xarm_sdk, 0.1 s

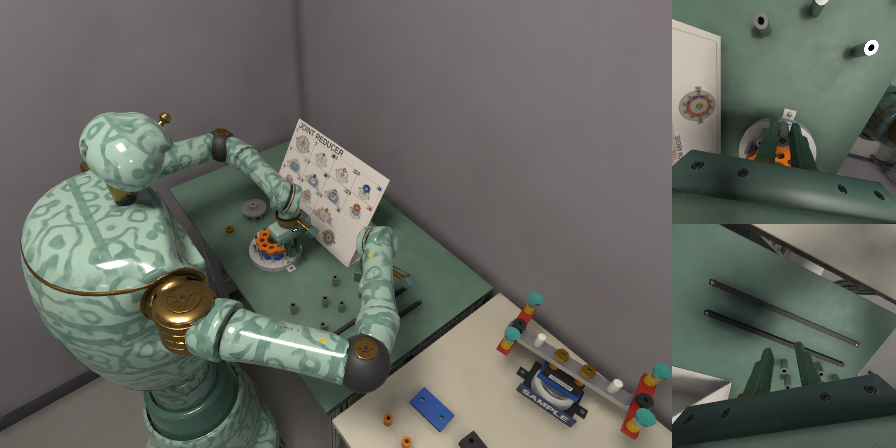R 468 -281 115, 0 0 -100, -81 -59 0, 30. L 411 -1 86, 2 0 -100, -100 -3 -2, 17. Base. Camera 34 -723 1002, 42 57 -71, 80 -60 0
right.set_servo_cartesian([468.1, -281.1, 114.8, 179.8, 0.0, -54.0])
right.set_gripper_position(232)
left.set_servo_cartesian([410.6, -1.4, 85.7, -179.1, -0.3, -88.3])
left.set_gripper_position(129)
base.move(0.0, 0.0, 0.0)

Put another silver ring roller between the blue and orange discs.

right.set_servo_cartesian([468.2, -281.3, 114.8, 179.8, 0.0, -54.0])
left.set_servo_cartesian([401.2, 22.1, 95.4, -179.9, 0.0, -89.7])
left.set_gripper_position(0)
base.move(-0.1, 0.1, 0.0)
